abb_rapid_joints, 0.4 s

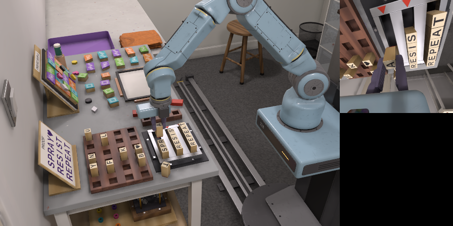R joints 15 38 26 96 -36 59 -88, 595 23 79, 0 0 -100, -100 -3 0, 20. Torso joints 505. Base. Camera 779 939 794, -18 -79 -58, -97 25 -3
MoveAbsJ [14.8,38.0,25.9,96.0,-36.5,59.2,-88.3], vmax, fine, tool0;
g_MoveTo 20.3;
Set_torso [504.6];
Set_base [0.0,0.0,0.0];

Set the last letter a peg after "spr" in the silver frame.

MoveAbsJ [14.4,38.8,25.6,96.4,-36.6,57.8,-87.3], vmax, fine, tool0;
g_MoveTo 0.5;
Set_base [0.1,-0.1,0.0];
